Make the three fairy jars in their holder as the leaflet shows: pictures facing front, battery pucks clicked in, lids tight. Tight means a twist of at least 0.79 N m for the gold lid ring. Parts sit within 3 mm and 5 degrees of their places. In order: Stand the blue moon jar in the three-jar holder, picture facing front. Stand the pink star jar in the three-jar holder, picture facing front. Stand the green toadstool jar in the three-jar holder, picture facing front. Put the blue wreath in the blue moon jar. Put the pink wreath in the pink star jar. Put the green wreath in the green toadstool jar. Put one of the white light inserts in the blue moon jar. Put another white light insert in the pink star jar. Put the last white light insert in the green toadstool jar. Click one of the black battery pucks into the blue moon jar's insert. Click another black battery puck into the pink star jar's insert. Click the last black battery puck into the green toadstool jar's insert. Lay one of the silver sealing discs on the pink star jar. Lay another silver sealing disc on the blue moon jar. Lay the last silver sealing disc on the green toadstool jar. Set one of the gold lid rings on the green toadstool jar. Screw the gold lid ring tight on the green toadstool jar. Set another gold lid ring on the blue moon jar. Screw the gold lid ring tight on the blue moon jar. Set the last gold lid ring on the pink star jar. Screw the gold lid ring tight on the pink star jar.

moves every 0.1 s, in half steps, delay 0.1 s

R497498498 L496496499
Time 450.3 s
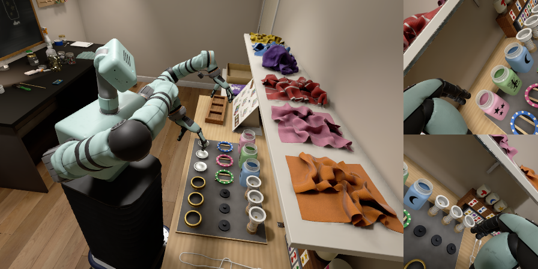C537 R502633413500600500592500462081t513490603i518589604m503590605e468581348 L537636507500600500408500538081t513510603i518411604m503411605e468631557

R498496496
R504492482501504498500
R512484456501510496500
R520476426501514496500
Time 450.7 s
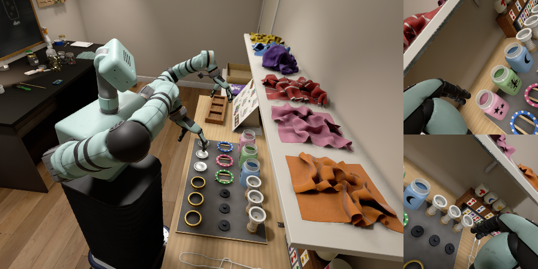C537 R503632410500600500592500460081t513490603i518589604m503590605e467581347 L536636507500600500408500538081t513510603i518411604m503411605e468631557

R522472398502520494500e462506429
R520470371502526491500e450512418
R513470347501530493500e433514411
R500474326499536494500e415518407
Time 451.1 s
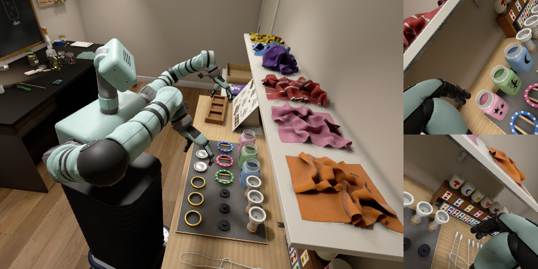C537 R509626385506600502583496445081t513490603i518589604m503590605e458582331 L537636507500600500408500538081t513510603i518411604m503411605e468631557

R481480311498540496500e398524409
R459488304500542497500e382530417
R436500304498544499500e372536430
R414508312499546502500e367540446
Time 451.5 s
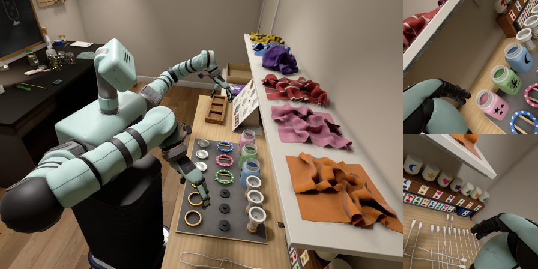C537 R504624344509600501563495423081t513490603i518589604m503590605e435587311 L536636507500600500408500538081t513510603i518411604m503411605e468631557

R396514328499544504500
R387520349499542507500
R383524374499540507500
R386524399499536507500 L500498500
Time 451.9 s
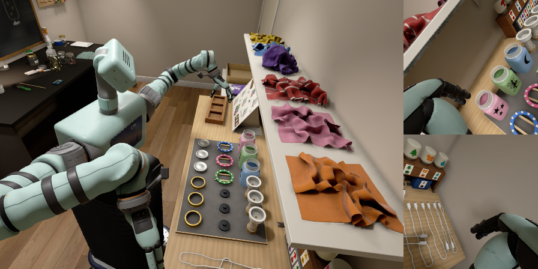C537 R481628308505600499535497407081t513490603i518589604m503590605e405596302 L536635506500600500408500538081t513510603i518411604m503411605e468631557

R397522424502530507500
R415518446502522507500
R438512466501516506500
R464506481499510504500
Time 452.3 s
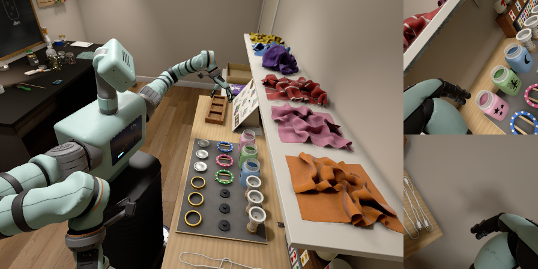C537 R460633292501600500516500401081t513490603i518589604m503590605e385603304 L536636506500600500408500538081t513510603i518411604m503411605e469631557

R485500493499504502500
R496498499
hold
hold
hold
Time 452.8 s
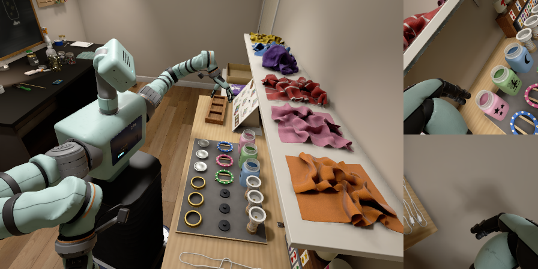C537 R458633291500600500513500401081t513490603i518589604m503590605e381604306 L537636506500600500408500538081t513510603i518411604m503411605e469631556

hold
R496496502
R494494501
hold
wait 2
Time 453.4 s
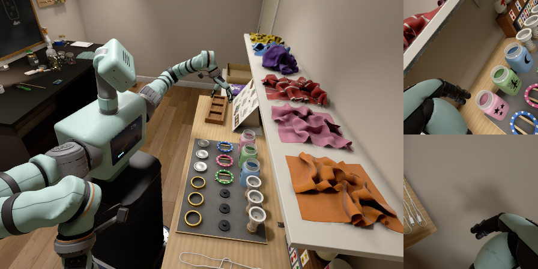C537 R457633291500600500513500401081t513490603i518589604m503590605e381604306 L537636506500600500408500538081t513510603i518411604m503411605e469631556

hold
L498500499499498502500
L501508493498498503500e510508497
L502516484493496505500e518520496
L506522477492494507500e523528490
L508526468490492510500e533528488
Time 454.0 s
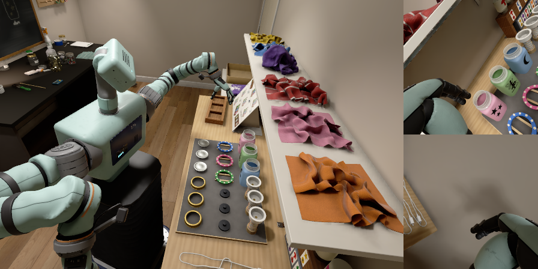C537 R457633291500600500513500401081t513490603i518589604m503590605e381604306 L537638504497600498407498537081t513510603i518411604m503411605e471633556

L508530458489492511500e538528484
L509534446490492513500e546532480
L511534435490492513500e558534472
L510530423493492512500e566532465
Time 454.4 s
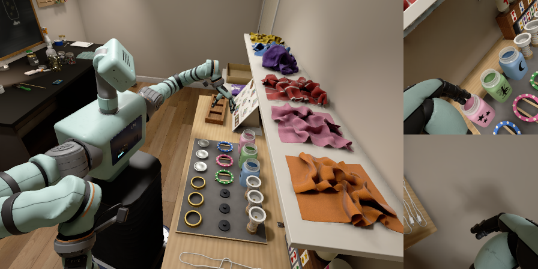C537 R457633291500600500513500401081t513490603i518589604m503590605e381604306 L539645495489599490405493531081t513510603i518411604m503411605e479639553

L506524415494494511500e572524457
L504520408497496508500e573516453
L500514403501496506500e577508444
L496506402503496502500e576498443
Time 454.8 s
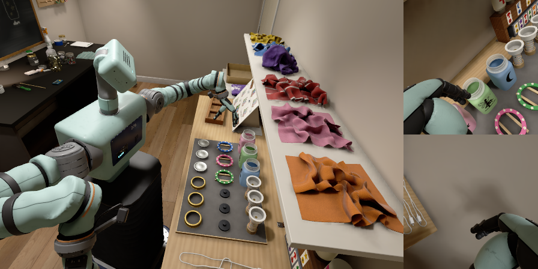C537 R457633291500600500513500401081t513490603i518589604m503590605e381604306 L541652476481597486405485527081t513510603i518411604m503411605e495644544

L492502407504496498500e571488439
L490498413507496495500e566480440
L486492420507496491500e560470437
L486488430507496488500e550464443
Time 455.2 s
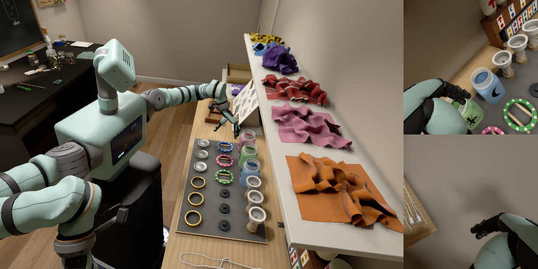C537 R457633291500600500513500401081t513490603i518589604m503590605e381604306 L540653456482598490404484523081t513510603i518411604m503411605e511640531

L487488442507496488500e542462447
L486486453506496487500e532460456
L489486463507496485500e527464460
L493488474506496487500e519466466
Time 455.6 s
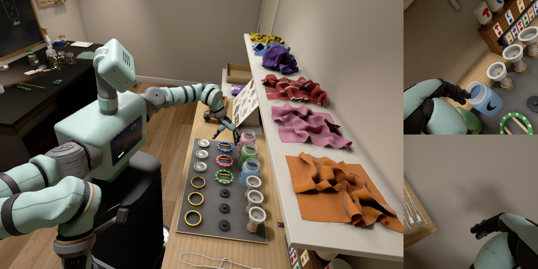C537 R457633291500600500513500401081t513490603i518589604m503590605e381604306 L538652442491600496402492519081t513510603i518411604m503411605e520631519

L494490482503498490500e511474476
L496492489502498494500e508484483
L497494495501500496500e505494491
Le501500498
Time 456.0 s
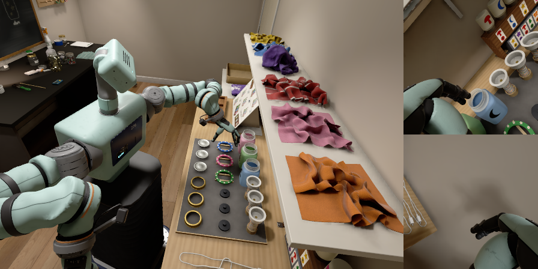C537 R457633291500600500513500401081t513490603i518589604m503590605e381604306 L538650437500600500401500516081t513510603i518411604m503411605e523625513

hold
hold
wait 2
L498496503
L496494505
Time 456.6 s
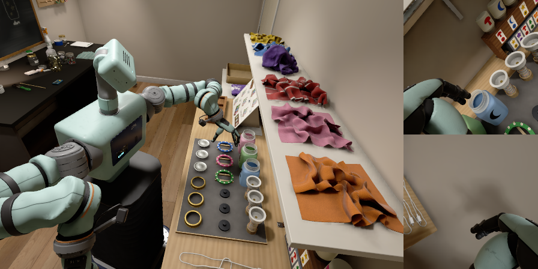C537 R457633291500600500513500401081t513490603i518589604m503590605e381604306 L537650437500600500401500517081t513510603i518411604m503411605e524624513

hold
hold
L499498502
B498505496
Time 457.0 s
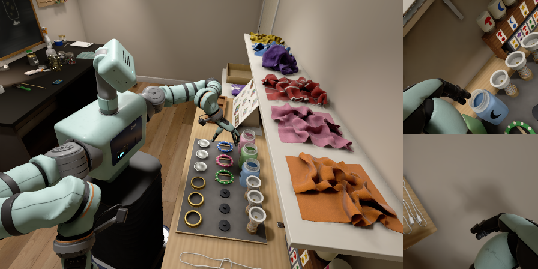C537 R457633291500600500513500401081t513490603i518589604m503590605e381604306 L537649437500600500401500517081t513510603i518411604m503411605e523624513

B494517485
B490531473
B487543463
B484550457
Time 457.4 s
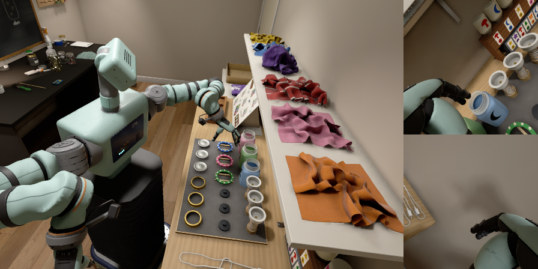C537 R449634297500600501507501400081t513490603i518589604m503590605e376604315 L538649439501600501403500522081t513510603i518411604m503411605e527624517

B483553455
B485550457
B487542463
B490531473
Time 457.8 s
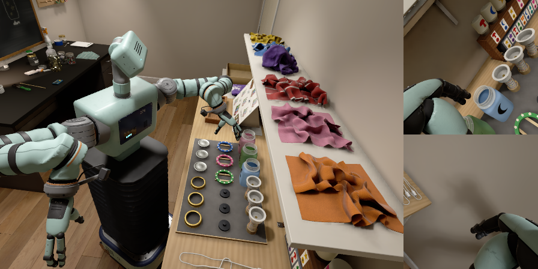C537 R434632321500600499494499400081t513490603i518589604m503590605e363604345 L541649449500600499406501535081t513510603i518411604m503411605e541624524

B494517485
hold
hold
hold
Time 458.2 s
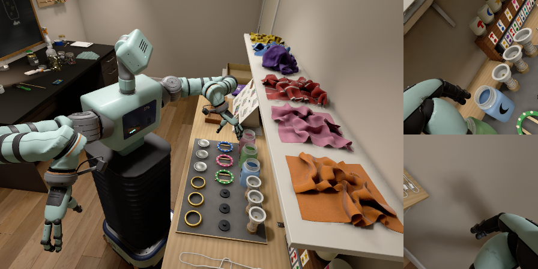C537 R431633326500600500490500401081t513490603i518589604m503590605e359604358 L542650450500600500408500539081t513510603i518411604m503411605e546624526

hold
hold
hold
hold
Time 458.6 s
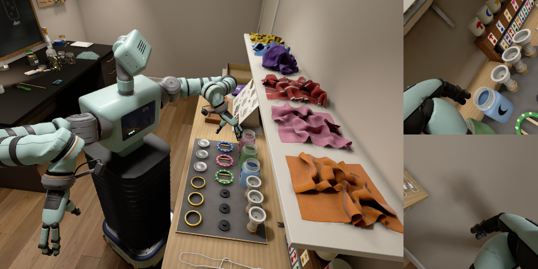C537 R430633325500600500490500400081t513490603i518589604m503590605e359604357 L542649449500600500408500539081t513510603i518411604m503411605e546624527

hold
hold
L513504493500496500500
L533512488500492500500
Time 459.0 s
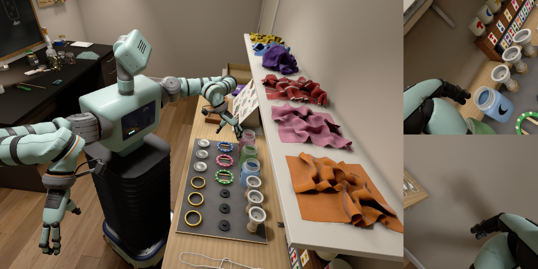C537 R430633325500600500490500400081t513490603i518589604m503590605e359604357 L542650449500600500408500538081t513510603i518411604m503411605e546624527

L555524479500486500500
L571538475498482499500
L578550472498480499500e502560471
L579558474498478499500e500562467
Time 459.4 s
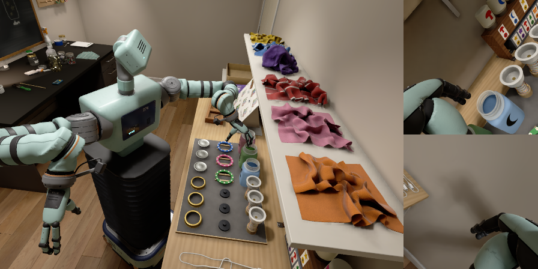C537 R430633325500600500490500400081t513490603i518589604m503590605e359604357 L556657444500600500404500528081t513510603i518411604m503410605e547630522

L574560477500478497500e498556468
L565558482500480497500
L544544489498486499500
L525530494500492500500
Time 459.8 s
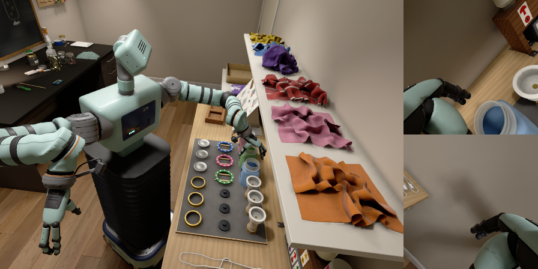C537 R430633325500600500490500400081t513490603i518589604m503590605e359604357 L571670439500600500401500513081t513510603i518411604m503410605e547642515

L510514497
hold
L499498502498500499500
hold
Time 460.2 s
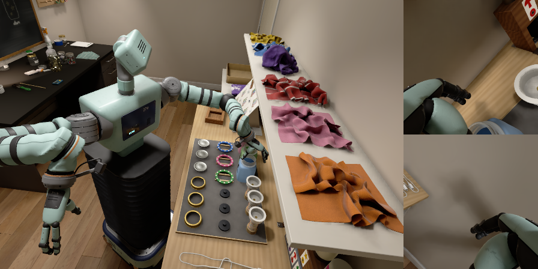C537 R430633325500600500490500400081t513490603i518589604m503590605e359604357 L573673438500600500401500510081t513510603i518411604m503410605e546644514

L498496503
L492484507499498502500
L489476511500496503500
L487482523
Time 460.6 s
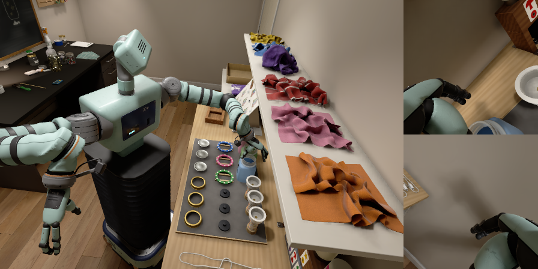C537 R430633325500600500490500400081t513490603i518589604m503590605e359604357 L573671438499600500400499509081t513510603i518411604m503410605e546644514

L487494533
L491508531500500497500
L495518522
L497512510
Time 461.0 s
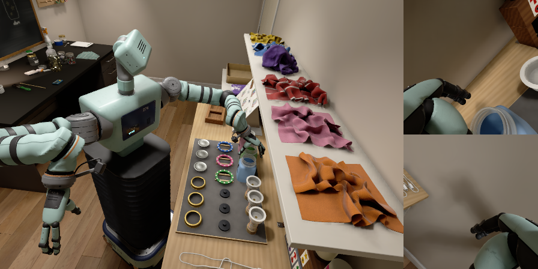C537 R430633325500600500490500400081t513490603i518589604m503590605e359604357 L570672444500600500400500508081t513510603i518411604m503410605e546642519

hold
L499498502
hold
hold
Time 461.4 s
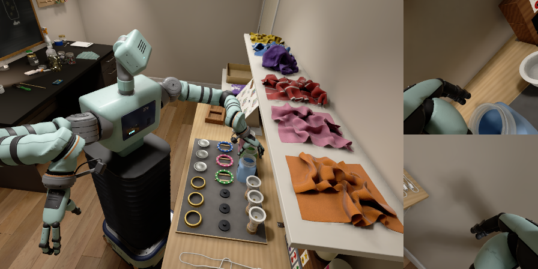C537 R430633325500600500490500400081t513490603i518589604m503590605e359604357 L570673445500600500400500508081t513510603i518411604m503410605e546643521

hold
Li501500500m501500500
Li502500500
Lm502500500
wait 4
L499512502t500498501i500504501m500503500
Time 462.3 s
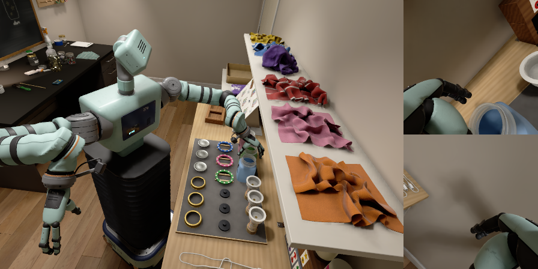C537 R430633325500600500490500400081t513490603i518589604m503590605e359604357 L570673445500600500400500508081t513510603i520411604m505411605e546643521

L500526503t500495501i500505501
L500528503t500479504i500513503m500511501
L498524503t500496501i500502501m500502500
L498512503t500484502i500507501m500509500
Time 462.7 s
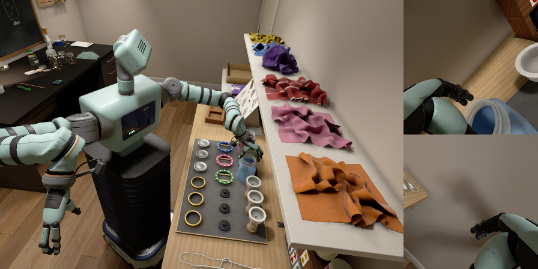C537 R430633325500600500490500400081t513490603i518589604m503590605e359604357 L571678445500600500400500508070t513501606i520419606m505417606e545646521

Lt500508498i500495498m500497499
Lt499508498i500496499
Lt499512497i500494499m500495500
L499498502t500503499i500502500m500504500
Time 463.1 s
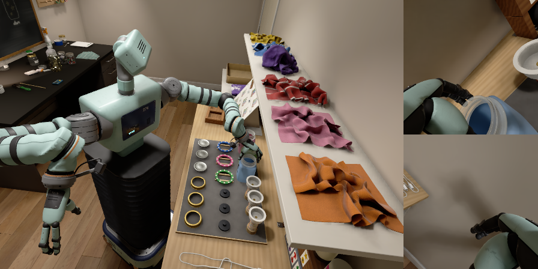C537 R430633325500600500490500400081t513490603i518589604m503590605e359604357 L570680445500600500400500508076t512504605i520416606m505416605e545647521

L499498502t500493500i500510500m500511500
Lt501486501i500511500m500512500
Lt500488500i500509499m500512500
Lt500489500i500510500m500498500
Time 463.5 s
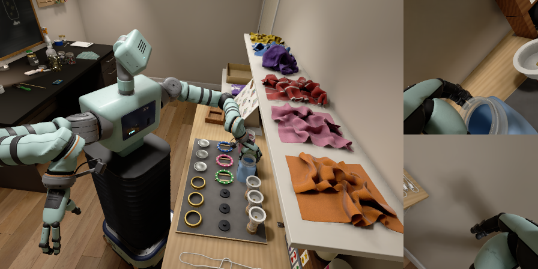C537 R430633325500600500490500400081t513490603i518589604m503590605e359604357 L570680445500600500400500508062t513499605i520424606m505425605e545647521

Lt500494500i500502500m500504499
Lt501483501i499505501m500508499
Lt502475499i499510500m500514498
L499494502i499511500
L499480502501498506500t501475498i499513500m500515498
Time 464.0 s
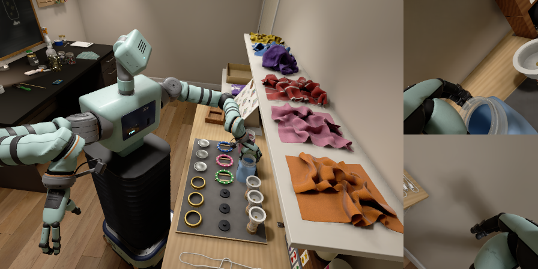C537 R430633325500600500490500400081t513490603i518589604m503590605e359604357 L570680445500600500400500508059t513497605i520425606m505425605e545647521

L497466500500496513500
L488456496502498527500
L473450492505502539500
L456442498504520534500
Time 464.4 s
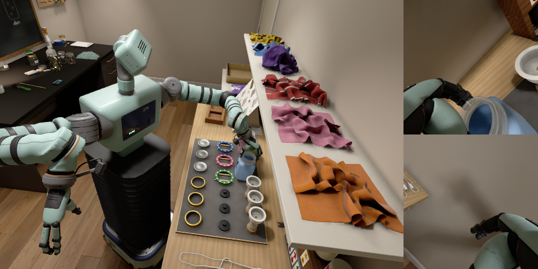C537 R430633325500600500490500400081t513490603i518589604m503590605e359604357 L569674444488599501401488507059t513497605i520426606m505426605e546642519

L446438511503540522500e503476510
L453442537503552512500e497490533
L468452566501556506500
L481462592499554502500
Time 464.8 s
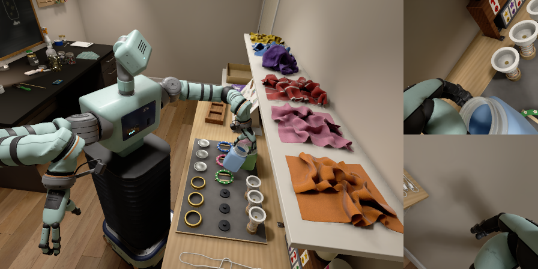C537 R430633325500600500490500400081t513490603i518589604m503590605e359604357 L559663447472595510410470530059t513497605i520426606m506426605e547636522

L490472612498550499500
L494478623500540497500e452506615
L496484627498532496500e440508611
L498488626498522496500e430512608
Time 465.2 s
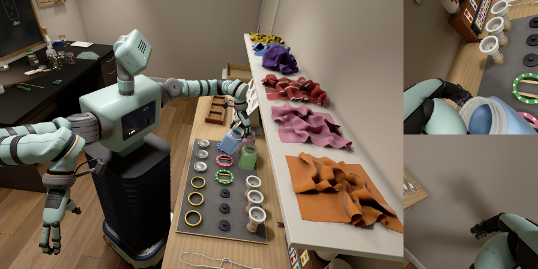C537 R430633325500600500490500400081t513490603i518589604m503590605e359604357 L556656470478596517426472561059t513497605i520426606m506426605e539636545

L498490626498514496500e426526594
L496494627499508494500e424544577
L496498627498502493500e423556562
L494498627497496495500e423554552
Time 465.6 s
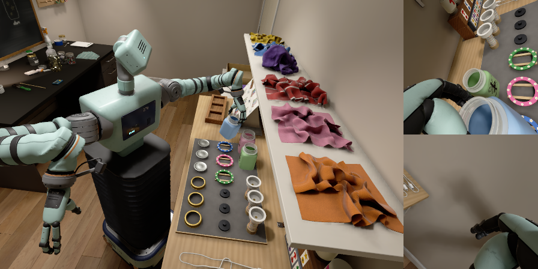C537 R430633325500600500490500400081t513490603i518589604m503590605e359604357 L556655497484597516433477571059t513497605i520426606m506426605e523644565

L491500628498492496500e425548543
L489502627499488494500e424544534
L489502627499482494500e428540527
L486506627499478494500e421530529
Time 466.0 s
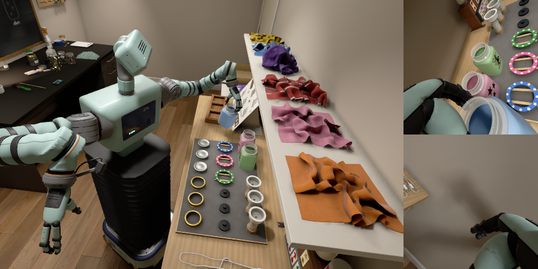C537 R431633325500600500490500400081t513490603i518589604m503590605e359604357 L555656525487599511429483568059t513497605i520426606m506426605e505657574

L485508628499478494500e423522526
L484508627498476493500e430520518
L482510626498472493500e433518514
L482514626499470494500
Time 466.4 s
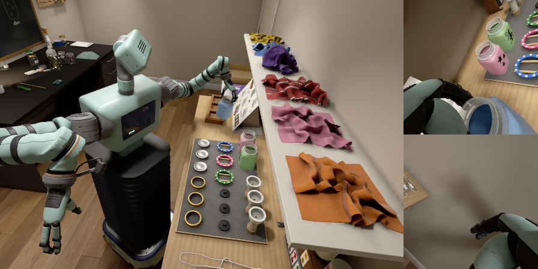C537 R430633325500600500490500400081t513490603i518589604m503590605e360604357 L552658552491599505418490556059t513497605i520426606m506426605e489663579

L482518626499470494500
L480522625501470493500
L480526622501470493500e477524490
L482530616502470494500
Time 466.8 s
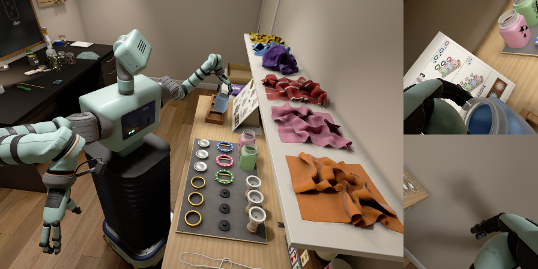C537 R430633325500600500490500400081t513490603i518589604m503590605e360604357 L548663579495600501407495537059t513497605i520426606m506426605e480669578

L482532606502472494500
L485528580501478496500
L487518551501486498500
L492506527503492500500
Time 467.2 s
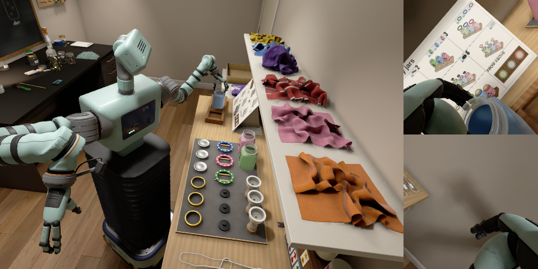C537 R430633326500600500490500400081t513490603i518589604m503590605e360604357 L545670601500600499402500519059t513497605i520426606m506426605e480673575

hold
hold
hold
hold
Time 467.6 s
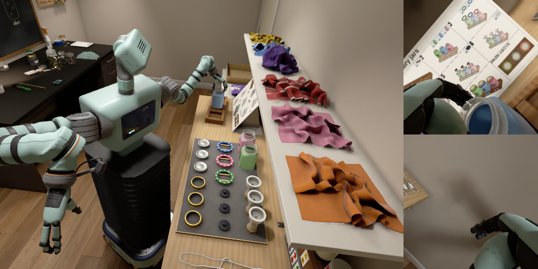C537 R430633325500600500490500400081t513490603i518589604m503590605e360604357 L545672604500600499401500516059t513497605i520426606m506426605e481674575

hold
L498494499
hold
hold
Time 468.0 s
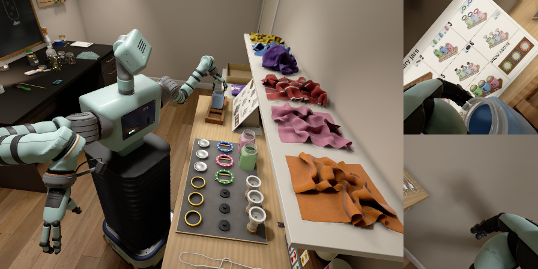C537 R430633326500600500490500400081t513490603i518589604m503590605e360604357 L545672604500600500401500516059t513497605i520426606m506426605e481674575

L503502500e512508491
L506512499502498501500
L504518498
L501520498
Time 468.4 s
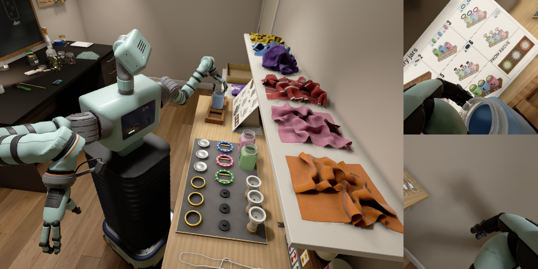C537 R430633325500600500490500400081t513490603i518589604m503590605e360604357 L545673604499600500401499515059t513497605i520426606m506426605e483675573

L498516499
L497510500
L497502500
hold
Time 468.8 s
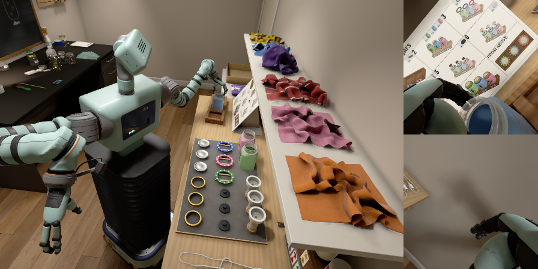C537 R430633325500600500490500400081t513490603i518589604m503590605e360604357 L546678604499600500401499515059t513497605i520426606m506426605e483678571

hold
L498498499t500487500i499506500m500507499
Lt500501500i500501500m500501500
Li500499500m500499500
Lt500501500i500498500m500498500
Lt500501500i500497500m500497500
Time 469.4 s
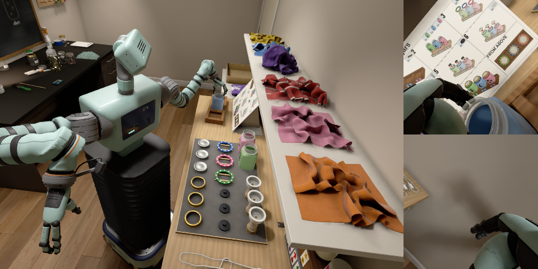C537 R430633325500600500490500400081t513490603i518589604m503590605e360604357 L546678604499600500401499515062t513500605i520425606m505425605e483679571

Lt500502500i500497500m500497500
Lt501507500i500493500m500491500
Li500493500
Lt500504500
